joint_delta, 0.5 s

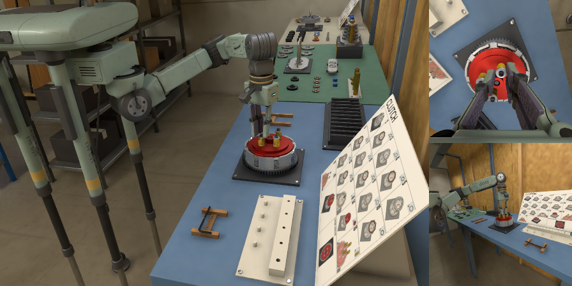R joints -54 105 72 108 70 101 60, 667 -26 136, 0 0 -100, -88 48 0, 19. Torso joints 617. Base. Camera 834 -919 605, -29 82 -49, 95 29 -8

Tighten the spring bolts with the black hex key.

R528544471567496453336497 B500500500
